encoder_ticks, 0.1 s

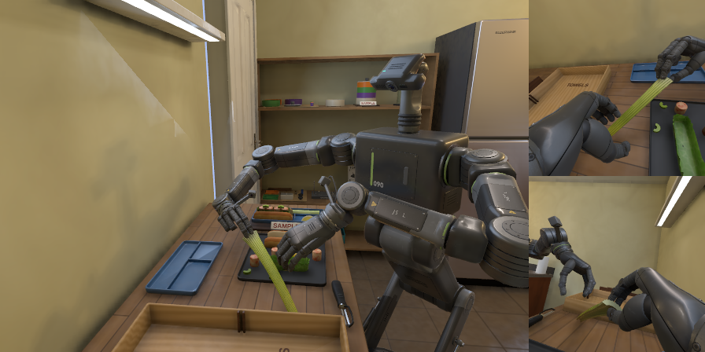R joints 68 65 -89 88 14 49 84, 479 -192 1000, 5 87 -49, 51 40 76, 7, tips 15 33 124, 24 55 125, 7 55 126, -10 43 56, -22 42 51. L joints 78 32 -80 115 50 -63 80, 448 -32 986, -8 -41 -91, -97 25 -3, 45, tips 15 -17 124, 21 -77 125, 4 -77 125, -12 -78 122, -28 -78 109. Torso joints 307. Base. Camera 967 535 1404, -58 -77 -26, -79 61 -2
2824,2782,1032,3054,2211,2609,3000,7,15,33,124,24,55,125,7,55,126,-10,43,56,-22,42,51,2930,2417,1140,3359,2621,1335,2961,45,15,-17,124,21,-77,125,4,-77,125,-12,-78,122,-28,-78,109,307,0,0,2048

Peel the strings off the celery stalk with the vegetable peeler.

2839,2816,1016,3118,2231,2504,3076,0,17,49,118,22,48,122,6,46,121,-11,44,55,-22,42,51,2943,2439,1123,3392,2636,1326,2906,43,15,-19,124,21,-75,125,4,-77,125,-12,-77,122,-28,-79,109,307,0,0,2048
